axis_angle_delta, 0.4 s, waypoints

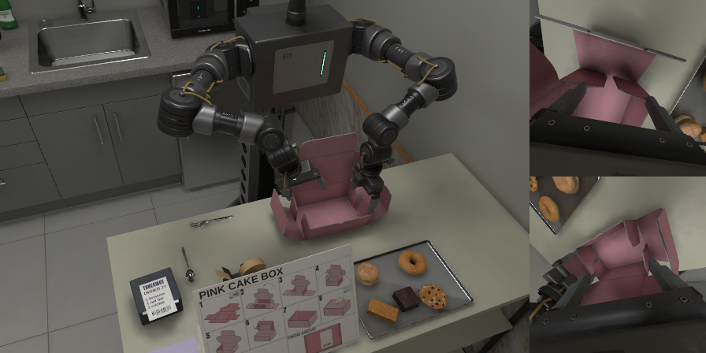R 486 -143 195, 4 46 -89, -34 -83 -45, 103. L 500 77 94, 2 0 -100, 100 -6 2, 104. Base. Camera 1263 -663 1194, -63 31 -71, 39 92 5

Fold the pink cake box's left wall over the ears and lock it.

right position: -1.8 -4.9 -1.8; rotation: 0.45 -0.28 0.85 19.2; gripper: 11.0
left position: -0.1 0.0 -0.4; rotation: -0.46 0.85 0.27 0.2; gripper: 10.4
base: 0.0 0.0 0.0
